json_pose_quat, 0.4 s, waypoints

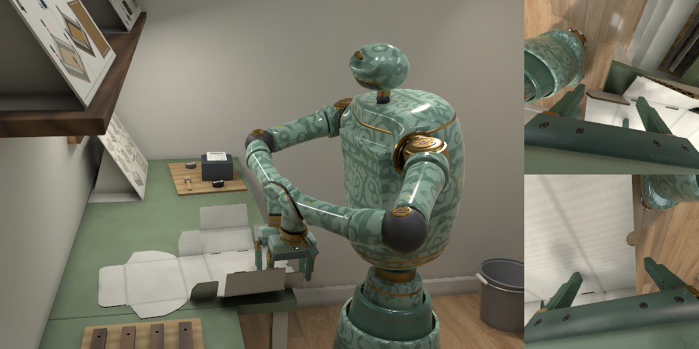R 415 124 15, 4 31 -95, -100 -1 -4, 108. L 420 213 44, 0 -14 -99, 100 0 0, 90. Base. Camera 819 1412 766, -24 -91 -33, -97 25 2
{"right": {"position": [0.415, 0.124, 0.015], "rotation": [0.124, -0.704, 0.693, 0.096], "gripper": 0.108}, "left": {"position": [0.420, 0.213, 0.044], "rotation": [0.049, 0.704, 0.707, -0.048], "gripper": 0.090}, "base": [0.000, 0.000, 0.000]}

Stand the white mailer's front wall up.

{"right": {"position": [0.415, 0.123, 0.003], "rotation": [0.105, -0.702, 0.696, 0.110], "gripper": 0.109}, "left": {"position": [0.436, 0.213, 0.049], "rotation": [0.050, 0.704, 0.707, -0.048]}}
